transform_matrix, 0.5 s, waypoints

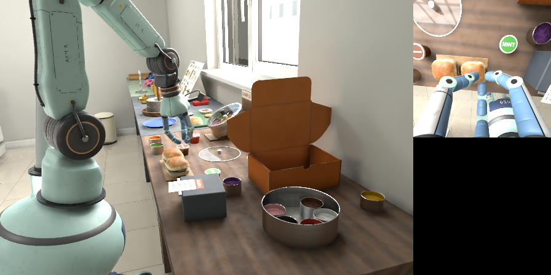R 285 53 137, 19 1 -98, -65 -75 -13, 14, tips 0 -15 147, 13 7 146, -13 7 147. Base. Camera -127 -826 444, 47 83 -30, 86 -51 -5
matrix: 0.737 -0.650 0.186 0.285 -0.663 -0.749 0.010 0.053 0.132 -0.130 -0.983 0.137; gripper: 0.014; thumb: 0.000 -0.015 0.147; index: 0.013 0.007 0.146; middle: -0.013 0.007 0.147
base: 0.000 0.000 0.000

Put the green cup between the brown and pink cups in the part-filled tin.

matrix: 0.844 -0.511 0.162 0.285 -0.527 -0.846 0.081 0.181 0.096 -0.154 -0.983 0.137; gripper: 0.016; thumb: 0.000 -0.016 0.147; index: 0.014 0.008 0.146; middle: -0.014 0.007 0.147
